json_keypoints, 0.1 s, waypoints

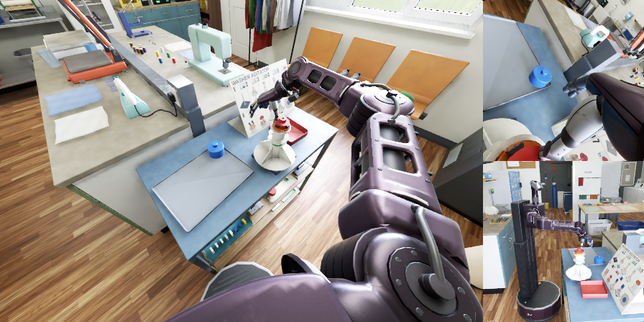R 589 -311 1032, 0 -1 -100, 61 79 -1, 81, tips 12 -9 102, 20 89 104, 6 90 105, -8 34 55, -18 33 50. Base. Head -22 51. Camera 119 -30 1424, 58 -23 -78, -37 -93 0
{"arm": {"points": [589.0, -310.3, 1151.5, 557.8, -350.9, 1031.9, 619.3, -271.3, 1031.2], "thumb": [12.0, -9.5, 102.5], "index": [20.2, 89.4, 103.9], "middle": [5.7, 89.6, 105.1], "ring": [-8.3, 33.9, 55.3], "little": [-17.6, 32.9, 49.8]}, "base": [0.0, 0.0, 0.000], "head": [-0.376, 0.898]}

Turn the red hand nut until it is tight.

{"arm": {"points": [588.8, -311.4, 1147.2, 558.3, -351.2, 1027.2, 619.6, -271.5, 1027.3], "thumb": [8.8, -5.4, 102.6], "index": [20.3, 89.6, 103.9], "middle": [5.6, 88.7, 105.0], "ring": [-8.4, 34.0, 55.5], "little": [-17.9, 32.5, 49.2]}, "base": [-0.1, -0.6, 0.000], "head": [-0.366, 0.897]}
